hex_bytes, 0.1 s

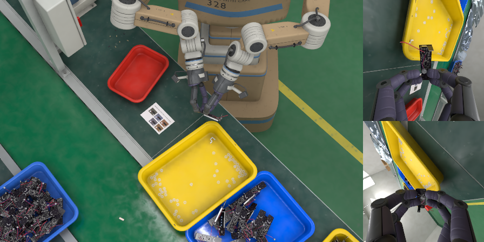R 4 1530 727, 14 57 -81, 36 73 58, 15, tips 0 -21 130, 0 11 131. L 22 1527 721, -46 70 -54, -34 -70 -63, 12, tips 0 14 130, 0 -15 130. Camera 2387, -4 91 41, 100 4 0

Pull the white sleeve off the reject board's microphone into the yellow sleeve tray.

800800800800800800FF0800800800800800800800800800800800800F7180080080080081F801
